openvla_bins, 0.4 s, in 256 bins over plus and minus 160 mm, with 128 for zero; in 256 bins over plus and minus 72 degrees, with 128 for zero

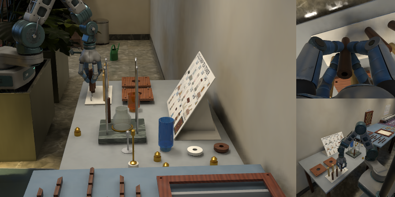R -287 -98 2064, 0 93 35, 84 -19 51, 15, tips 0 -18 157, 17 0 156, 0 17 157, -17 0 157. Base. Camera 1459, 0 -94 -35

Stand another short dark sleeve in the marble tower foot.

137 109 69 128 132 130 1 128 131 126 123 128 125 128 123 125 133 128 125 128 128 128
